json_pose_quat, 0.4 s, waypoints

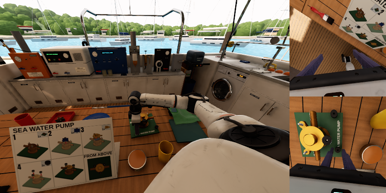R 462 -334 56, 0 0 -100, -75 66 0, 35. L 469 260 310, 0 0 -100, 0 -100 0, 128. Base. Head -46 33. Camera 132 -64 595, 58 -61 -54, -72 -69 0
{"right": {"position": [0.462, -0.334, 0.056], "rotation": [0.000, 0.412, -0.911, 0.001], "gripper": 0.035}, "left": {"position": [0.469, 0.260, 0.310], "rotation": [0.000, 1.000, 0.001, 0.000], "gripper": 0.128}, "base": [0.000, 0.000, 0.000], "head": [-0.804, 0.571]}

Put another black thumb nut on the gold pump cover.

{"right": {"position": [0.463, -0.333, 0.037]}}
